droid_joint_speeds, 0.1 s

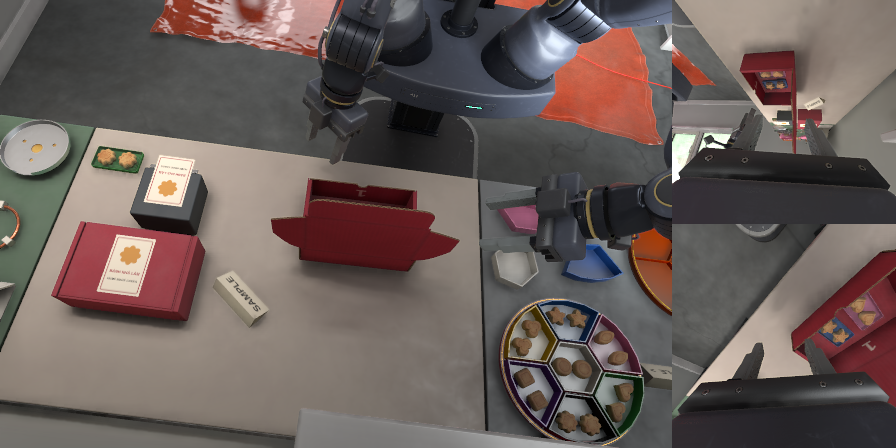R joints -54 33 -64 120 5 32 29, 410 -248 116, 16 -13 -98, 62 78 0, 59. L joints -4 45 5 64 23 74 85, 576 33 238, -8 -70 -71, 99 -11 0, 60. Torso joints 384. Base. Camera 896 -189 811, -43 -1 -90, -17 98 7

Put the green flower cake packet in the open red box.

[0.53, -0.12, -0.11, -0.26, 0.00, 0.10, -0.14, 0.47, -0.30, -0.18, -0.10, 0.39, 0.10, -0.75, 0.53, 0.45, 0.000, 0.000, 0.000, 0.00]
